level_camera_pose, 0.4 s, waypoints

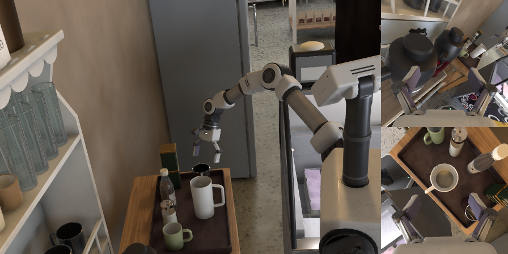R -56 975 1598, -26 92 -30, -75 0 66, 96. L -202 930 830, -41 37 83, 72 -43 55, 96. Camera 2081, -6 46 89, 99 12 0
R486744650474592470425500566096 L450732457459537583572457555096

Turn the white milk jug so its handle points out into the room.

R486744649474592470425500566096 L449732457
